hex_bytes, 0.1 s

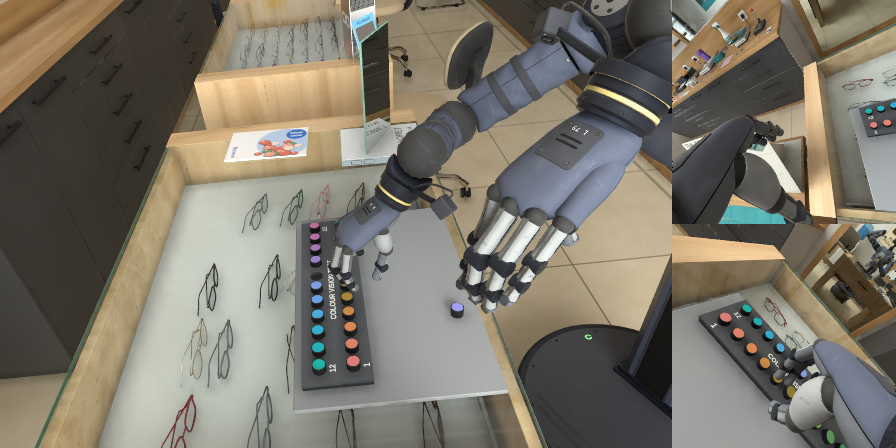R -4 571 600, -2 100 -1, -94 -2 -34, 27, tips 15 26 124, 24 68 126, 6 68 125, -10 41 65, -22 40 58. L 141 319 348, 0 100 0, 89 0 46, 96, tips 15 12 123, 21 -106 124, 4 -106 125, -13 -107 122, -28 -104 102. Base. Camera 1435, -5 61 79, 100 9 0

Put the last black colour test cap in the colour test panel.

8BD7078008058087D9B92800800800800800800800800800800800800800800800800800800800800800000800800800800800800800800800800800800800800800800800800
